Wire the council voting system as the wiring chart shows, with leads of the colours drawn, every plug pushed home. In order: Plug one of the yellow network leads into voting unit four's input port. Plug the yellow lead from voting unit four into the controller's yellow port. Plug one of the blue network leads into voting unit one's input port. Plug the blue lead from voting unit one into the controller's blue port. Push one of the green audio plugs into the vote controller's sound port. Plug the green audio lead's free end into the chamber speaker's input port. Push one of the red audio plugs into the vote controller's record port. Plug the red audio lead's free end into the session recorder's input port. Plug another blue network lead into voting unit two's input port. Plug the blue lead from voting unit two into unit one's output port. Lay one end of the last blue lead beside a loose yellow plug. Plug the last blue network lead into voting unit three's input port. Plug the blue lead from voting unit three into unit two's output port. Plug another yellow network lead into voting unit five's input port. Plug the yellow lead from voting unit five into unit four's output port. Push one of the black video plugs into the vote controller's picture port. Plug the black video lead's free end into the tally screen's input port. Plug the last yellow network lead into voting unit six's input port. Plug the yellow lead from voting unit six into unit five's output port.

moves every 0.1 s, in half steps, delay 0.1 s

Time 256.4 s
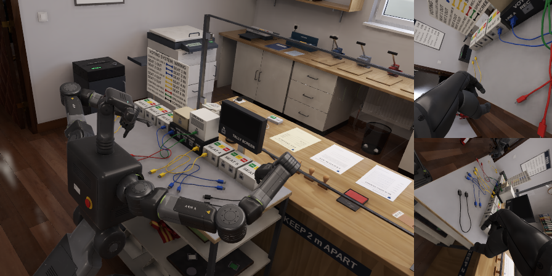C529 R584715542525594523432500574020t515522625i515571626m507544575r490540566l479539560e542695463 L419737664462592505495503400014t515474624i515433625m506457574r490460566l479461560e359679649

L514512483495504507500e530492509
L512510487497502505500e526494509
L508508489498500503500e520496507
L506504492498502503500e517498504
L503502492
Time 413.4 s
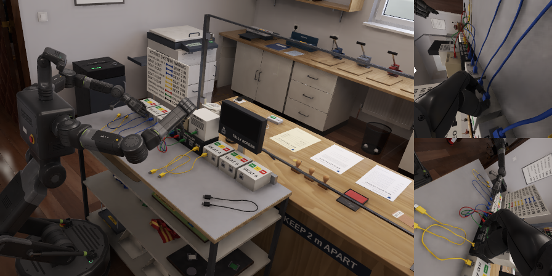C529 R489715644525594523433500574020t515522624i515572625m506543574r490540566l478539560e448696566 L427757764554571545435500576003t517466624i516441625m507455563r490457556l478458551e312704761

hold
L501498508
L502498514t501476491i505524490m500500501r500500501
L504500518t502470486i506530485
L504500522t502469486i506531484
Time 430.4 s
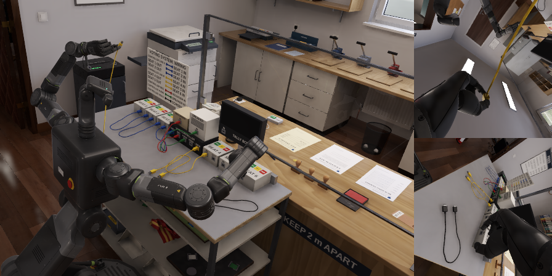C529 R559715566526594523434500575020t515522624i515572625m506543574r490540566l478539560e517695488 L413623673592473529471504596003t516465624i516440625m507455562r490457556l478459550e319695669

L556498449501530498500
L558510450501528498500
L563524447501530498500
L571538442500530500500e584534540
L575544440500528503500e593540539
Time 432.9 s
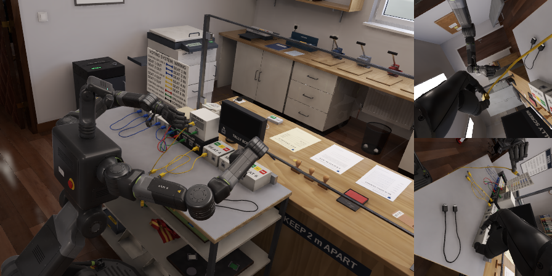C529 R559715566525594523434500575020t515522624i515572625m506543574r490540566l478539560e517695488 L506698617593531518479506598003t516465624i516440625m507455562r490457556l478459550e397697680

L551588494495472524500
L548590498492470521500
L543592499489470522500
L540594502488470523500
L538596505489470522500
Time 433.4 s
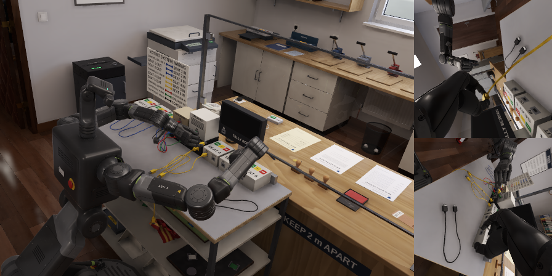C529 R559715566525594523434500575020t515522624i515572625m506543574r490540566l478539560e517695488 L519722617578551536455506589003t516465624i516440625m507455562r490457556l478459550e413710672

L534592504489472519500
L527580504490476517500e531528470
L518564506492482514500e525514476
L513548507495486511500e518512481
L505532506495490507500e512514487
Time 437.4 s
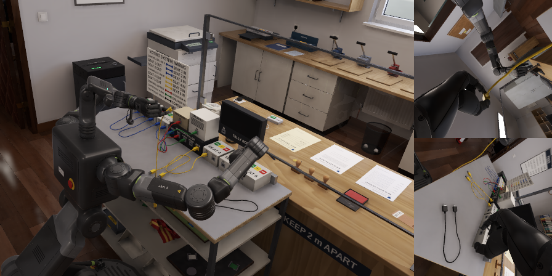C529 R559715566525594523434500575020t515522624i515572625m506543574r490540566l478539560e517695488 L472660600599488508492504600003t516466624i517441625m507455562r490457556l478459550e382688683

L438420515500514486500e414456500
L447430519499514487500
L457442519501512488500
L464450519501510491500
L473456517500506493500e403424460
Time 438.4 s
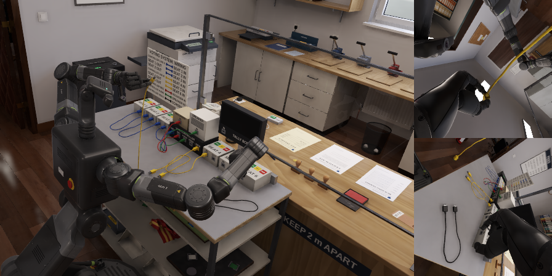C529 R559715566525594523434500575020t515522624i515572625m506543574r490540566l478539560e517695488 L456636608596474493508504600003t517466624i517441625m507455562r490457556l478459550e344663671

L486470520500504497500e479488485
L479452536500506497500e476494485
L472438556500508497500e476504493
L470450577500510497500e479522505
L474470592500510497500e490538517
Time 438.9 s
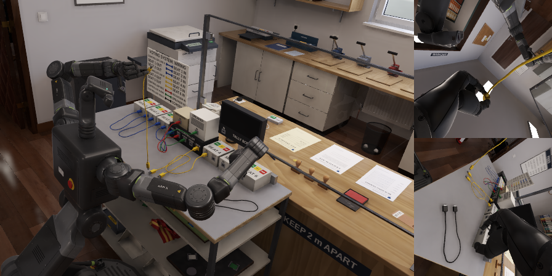C529 R559715566525594523434500575020t515522624i515572625m506543574r490540566l478539560e517695488 L451626616595472489513503599003t517466624i517441625m507455562r490457556l478459550e338663669

L484490602e501544523
L496496603500504500500
L503500596
L506500581500502500500
L508500565
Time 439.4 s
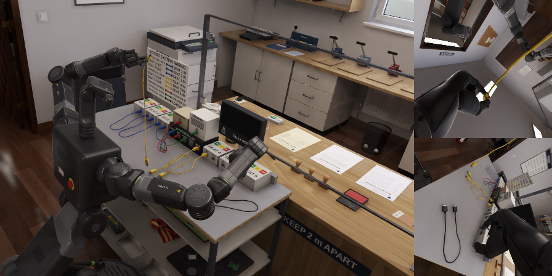C529 R559715567525594523434500575020t515522624i515572625m506543574r490540566l478539560e517695488 L449624641594471484518503598003t517466624i517441625m507455562r490457556l478459550e339670673

L507498549500502500500
L503500530
L501498516
hold
hold
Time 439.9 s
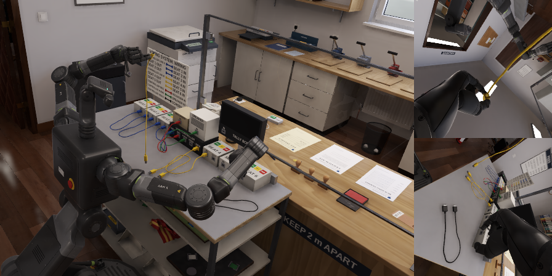C529 R559715567525594523434500575020t515522624i515572625m506543574r490540566l478539560e517695488 L451624650594471483519503598003t517466624i517441625m507455562r490457556l478459550e342670674

hold
hold
hold
hold
hold
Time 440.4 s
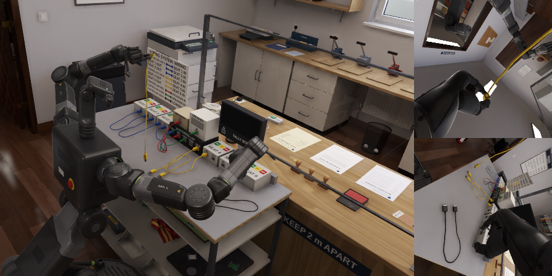C529 R559715567525594523434500575020t515522624i515572625m506543574r490540566l478539560e517695488 L451624650594471483519503598003t517466624i517441625m507455562r490457556l478459550e342670674

hold
hold
hold
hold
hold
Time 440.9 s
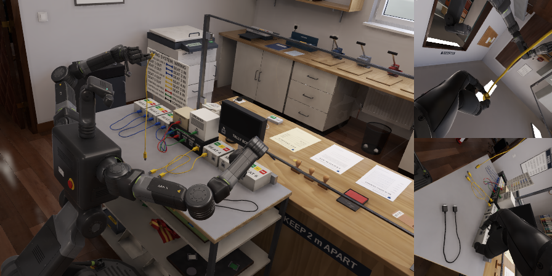C529 R559715567525594523434500575020t515522624i515572625m506543574r490540566l478539560e517695488 L451624650594471483519503598003t517466624i517441625m507455562r490457556l478459550e342670674

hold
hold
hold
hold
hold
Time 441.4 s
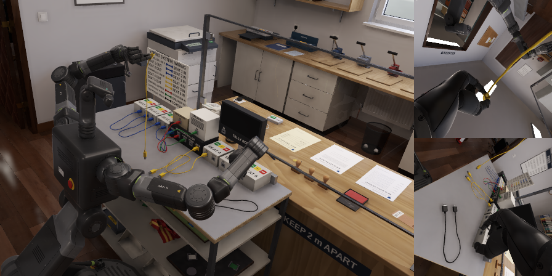C529 R559715567525594523434500575020t515522624i515572625m506543574r490540566l478539560e517695488 L451624650594471483519503598003t517466624i517441625m507455562r490457556l478459550e342670674

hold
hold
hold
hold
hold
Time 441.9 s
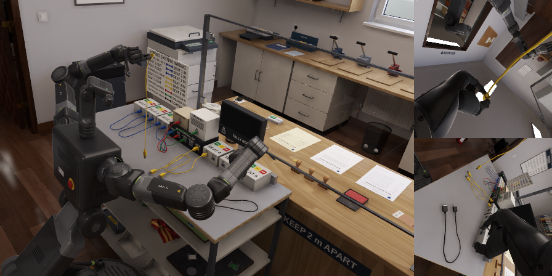C529 R559715567525594523434500575020t515522624i515572625m506543574r490540566l478539560e517695488 L451624650594471483519503598003t517466624i517441625m507455562r490457556l478459550e342670674

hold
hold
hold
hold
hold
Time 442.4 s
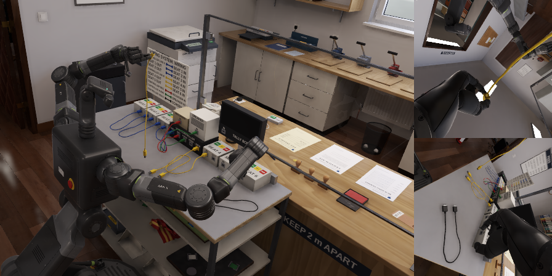C529 R559715567525594523434500575020t515522624i515572625m506543574r490540566l478539560e517695488 L451624650594471483519503598003t517466624i517441625m507455562r490457556l478459550e342670674

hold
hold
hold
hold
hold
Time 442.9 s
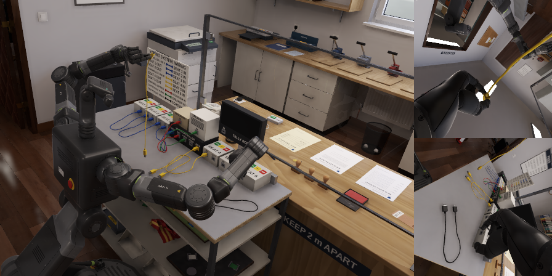C529 R559715567525594523434500575020t515522624i515572625m506543574r490540566l478539560e517695488 L451624650594471483519503598003t517466624i517441625m507455562r490457556l478459550e342670674

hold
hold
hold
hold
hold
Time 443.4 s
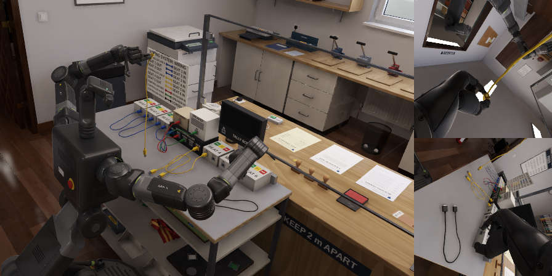C529 R559715567525594523434500575020t515522624i515572625m506543574r490540566l478539560e517695488 L451624650594471483519503598003t517466624i517441625m507455562r490457556l478459550e342670674

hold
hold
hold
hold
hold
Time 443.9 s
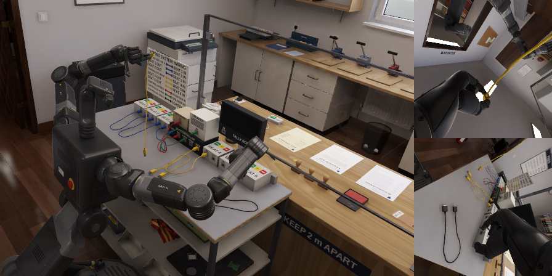C529 R559715567525594523434500575020t515522624i515572625m506543574r490540566l478539560e517695488 L451624650594471483519503598003t517466624i517441625m507455562r490457556l478459550e342670674

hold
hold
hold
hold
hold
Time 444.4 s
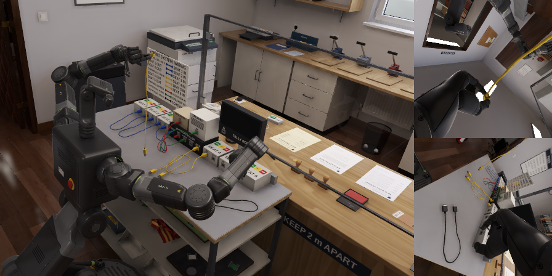C529 R559715567525594523434500575020t515522624i515572625m506543574r490540566l478539560e517695488 L451624650594471483519503598003t517466624i517441625m507455562r490457556l478459550e342670674

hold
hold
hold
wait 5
L501514498
L507530497500500503500
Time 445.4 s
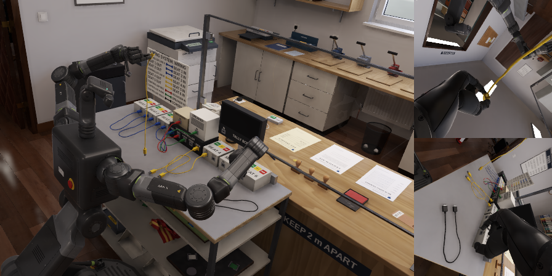C529 R559715567525594523434500575020t515522624i515572625m506543574r490540566l478539560e517695488 L451624650594471483519503598003t517466624i517441625m507455562r490457556l478459550e342670674

L515546493501500506500
L522556486501500506500
L537564475501500508500e511502505
L552566466500500510500e527494507
L561562460502498511500e537488507
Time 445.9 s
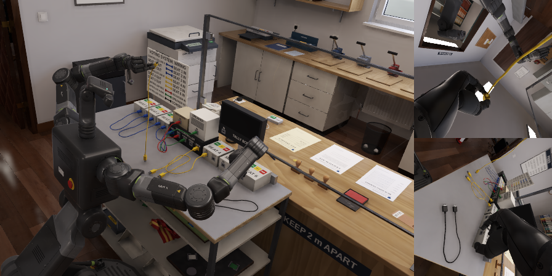C529 R559715567526594523434500575020t515522624i515572625m506543574r490540566l478539560e517695488 L457638646596476483518504598003t517466624i517441625m507455562r490457556l478459550e344672676

L563564459502498514500
L563562459503496517500
L563562459503494517500
L562560461502494518500
L563560464502494518500
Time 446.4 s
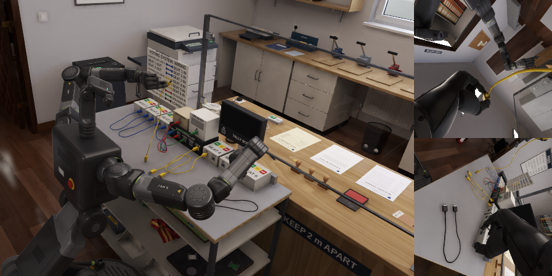C529 R559715566525594523434500575020t515522624i515572625m506543574r490540566l478539560e517695488 L476657635599491486514504599003t517466624i517441625m507455562r490457556l478459550e357669678

L563562464503494520500e561480497
L562566465503492520500e561480494
L560566467500486520500e561486494
L558568467498480520500e561494494
L555568468498478520500
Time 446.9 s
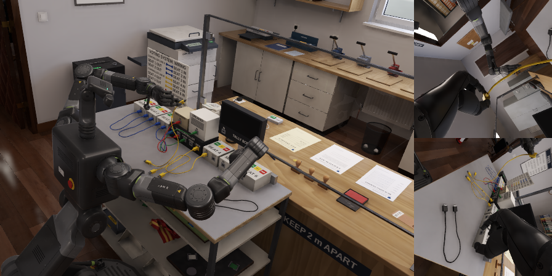C529 R559715566525594523434500575020t515522624i515572625m506543574r490540566l478539560e517695488 L493675627600509496503505600003t517466624i517441625m507455562r490457556l478459550e373665677

L557570469497478522500
L557570469497476522500
L554572472498476520500
L552576476498476520500
L548578480497476522500
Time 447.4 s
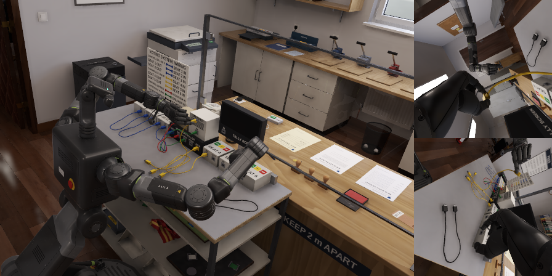C529 R559715566525594523434500575020t515522624i515572625m506543574r490540566l478539560e517696488 L506692620596526514484506599003t517466624i517441625m507455562r490457556l478459550e391668674

L543582484497476522500
L540584489495476524500
L536586491491474523500
L533586494489472522500
L531590498490472520500
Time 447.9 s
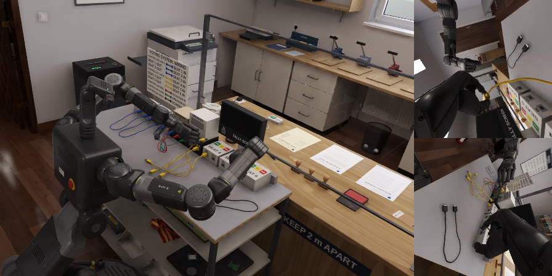C529 R559715566525594523434500575020t515522624i515572625m506543574r490540566l478539560e517695488 L517715618583545531462506592003t517466624i517441625m507455562r490457556l478459550e408676670

L528590498490472520500
L524584500490474517500
L519578501490476517500
L514564505492480514500
L509550504495486511500
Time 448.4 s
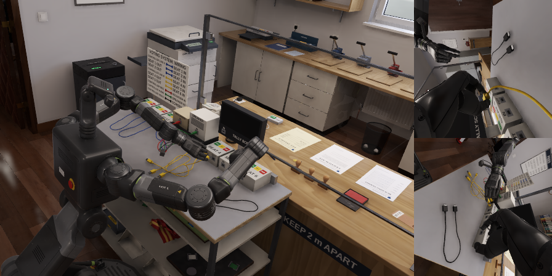C529 R559715566525594523434500575020t515522624i515572625m506543574r490540566l478539560e517695488 L524738618565562544441505581003t517466624i517441625m507455562r490457556l478459550e420688665

L505534503495490507500
L500520503498494503500
hold
L497500500
hold
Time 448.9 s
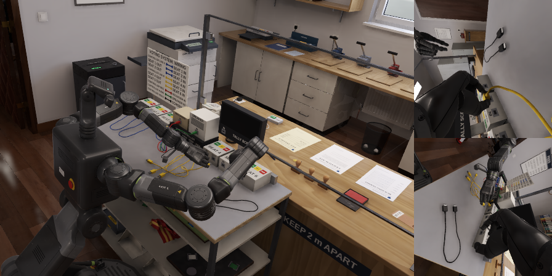C529 R559715566525594523434500575020t515522624i515572625m506543574r490540566l478539560e517695488 L525745619560565546436504577003t517466624i517441625m507455562r490457556l478459550e422691663

hold
hold
L505510506499498502500
L512526514499496502500
L523542523499494502500e517524487
L531548532499494502500
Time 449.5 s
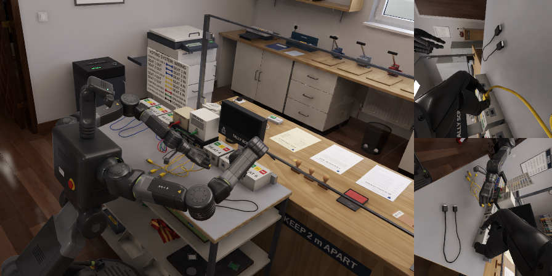C529 R559715566525594523434500575020t515522624i515572625m506543574r490540566l478539560e517695488 L528750622558566547434504575003t517466624i517441625m507455562r490457556l478459550e424694662

L543542540498492503500
L546532545498492503500
L543514543
L533504536
L521496522
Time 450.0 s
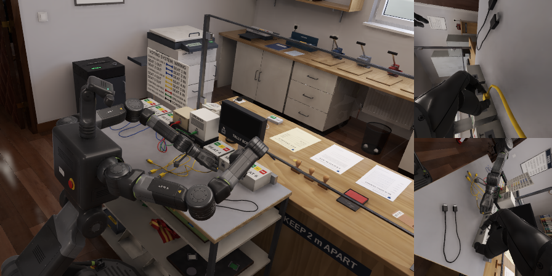C529 R559715566525594523434500575020t515522624i515572625m506543574r490540566l478539560e517695488 L539758632554568549431503572003t517466624i517441625m507455562r490457556l478459550e429697657

L511494513
hold
hold
hold
L503496507504502498500
L508494513505502496500
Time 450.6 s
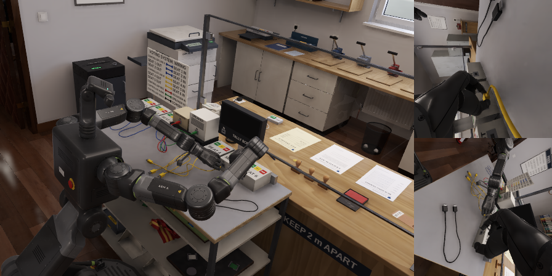C529 R559715566525594523434500575020t515522624i515572625m506543574r490540566l478539560e517695488 L541757633554568549431503572003t517466624i517441625m507455562r490457556l478459550e430697656

L510494514
L507496510501500498500
L507496507
L507498507
L506496509
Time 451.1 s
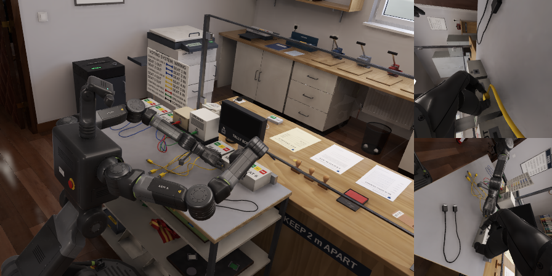C529 R559715566525594523434500575020t515522624i515572625m506543574r490540566l478539560e517695488 L544757636556566550432503573003t518466624i517441625m507455562r490457556l478459550e432696654

L507498510
hold
L505498511
hold
hold
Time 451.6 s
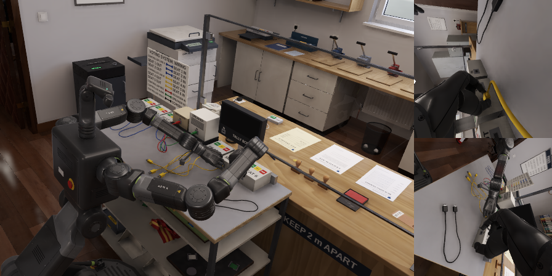C529 R559715566525594523434500575020t515522624i515572625m506543574r490540566l478539560e517695488 L544757636556566550432502573003t519466624i518441625m507455562r490457556l478459550e432696653

L504498515t501472487i504527486
L506500519t501470486i504529485
L507500525t501470486e502504497
L508498530e503508500
L510500534e501506498
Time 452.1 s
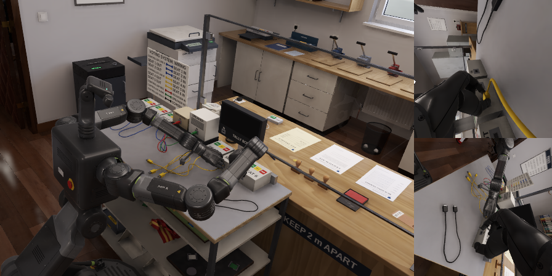C529 R559715566526594523434500575020t515522624i515572625m506543574r490540566l478539560e517695488 L545757637556566549432503574002t519465624i517441625m507455562r490457556l478459550e432696653

L510500534e503500495
L510500531e503502495
L505500521e501508498
L502498514e504512498
L506500512e506514495
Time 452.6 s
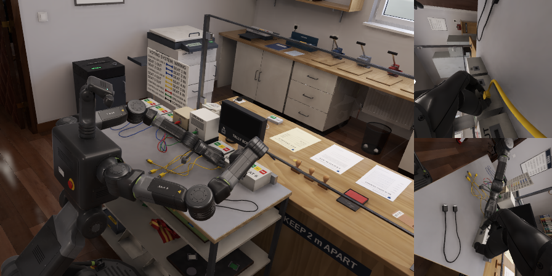C529 R559715566525594523434500575020t515522624i515572625m506543574r490540566l478539560e517695488 L546757640556566549432503574002t520464623i516440625m507455562r490457556l478459550e433697653

Le503510495
hold
hold
Lt499470486
hold
R490502510500496500500t500501500i500499500 L504500508t499484494i502516494
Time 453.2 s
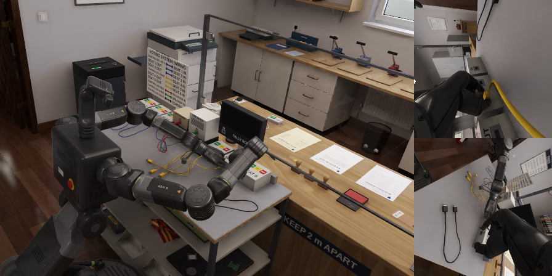C529 R559715566526594523434500575020t515522624i515572625m506543574r490540566l478539560e517695488 L546757639556566550432503573002t519465624i516440625m507455562r490457556l478459550e433698653

R475506521501490498500t500507499i501493499m500500499r500500499l501500499 L503498502500500500500t501500500i500501500e501508498
R453514538502482497500t500501500i500498500m500501501r499500500l501500500 L501498498t500501500i500499500
R433520548505476496500t500507499i501493499m500501499r500500499l500500499 Lt500500499i500498500
R420522556506468495500t500498501i500502501m500500501r500500501l500500501 L493490493t500500499i500497500
R417522558509464494500m500500501 L478476482t500500499i500496500e488500516
